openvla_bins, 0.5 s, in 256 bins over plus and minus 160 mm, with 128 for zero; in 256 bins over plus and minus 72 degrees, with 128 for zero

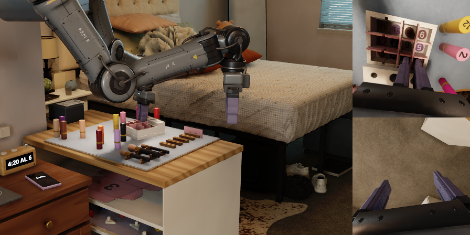R 153 -9 1475, 0 96 27, 5 -27 96, 94. L -144 6 2222, -10 98 20, -61 -22 77, 14. Base. Camera 1460, 0 -96 -27

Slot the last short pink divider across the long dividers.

128 128 128 128 128 128 255 155 107 112 128 141 132 62 128 128 128
